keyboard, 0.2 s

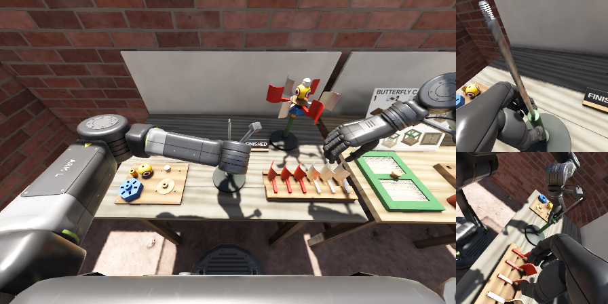R 335 360 275, 0 100 0, -100 0 1, 34, tips 15 22 124, 21 72 125, 4 71 125, -12 72 122, -28 74 109. L 3 455 357, 27 92 29, 73 0 -68, 28, tips 15 -25 124, 21 -68 126, 4 -69 126, -12 -69 122, -28 -71 109. Base. Head 0 50. Camera 613, 0 77 64, 100 0 0

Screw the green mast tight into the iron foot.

R> x1 L> x1 index 0 2 0 middle 0 1 0 little 0 1 0
